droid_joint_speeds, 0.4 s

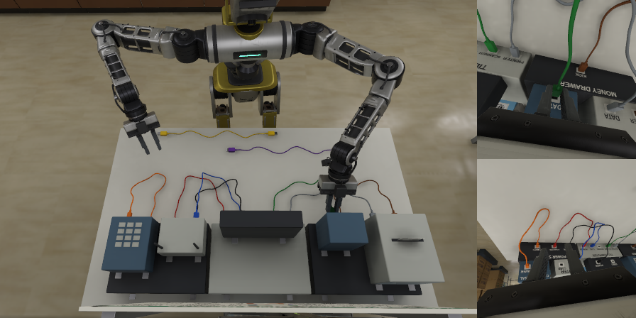R joints 89 109 -90 133 87 -52 4, 359 -369 976, 56 20 -80, -35 94 0, 33. L joints 104 43 -118 88 73 -45 51, 618 236 937, 58 -6 -81, 9 100 0, 17. Torso joints 393. Base. Camera 861 -89 1864, -44 2 -90, 8 100 -1

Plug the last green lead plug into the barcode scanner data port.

[0.00, 0.00, 0.00, 0.00, 0.00, 0.00, 0.00, 0.70, -0.03, -0.06, 0.03, -0.12, 0.06, 0.00, -0.07, 1.00, 0.000, 0.000, 0.000, 0.000]
